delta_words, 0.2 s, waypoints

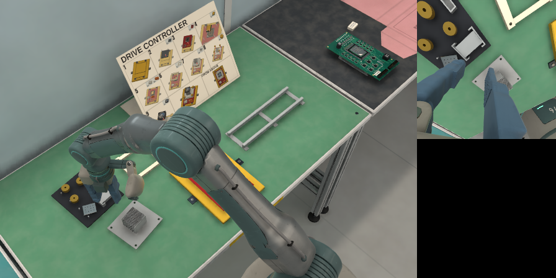R -266 1194 684, 11 99 -1, 99 -11 -10, 43. Base. Camera 1273, 0 80 60, 100 -1 0

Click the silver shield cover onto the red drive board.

R left 44 down 3 near 6 ccw 16 tipright 1
